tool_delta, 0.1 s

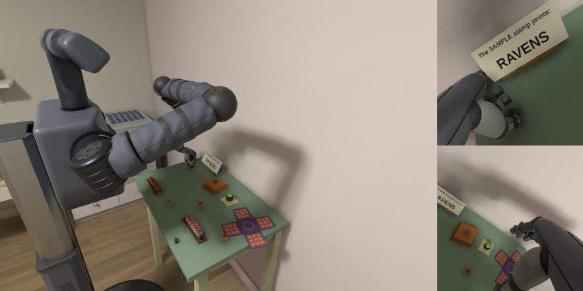R -115 379 915, 0 100 0, 84 0 54, 96, tips 15 -12 123, 21 106 124, 4 106 125, -13 107 122, -28 104 102. L -160 776 1283, 8 99 -12, -84 0 -54, 2, tips 15 -34 124, 16 -58 125, 7 -44 68, -10 -40 60, -21 -39 54. Base. Camera 795, 1 44 90, 100 -2 0

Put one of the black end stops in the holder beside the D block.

R500500500 L502501481500500501498t502484495i502515495m500500497r500499497l500499498 B500500500
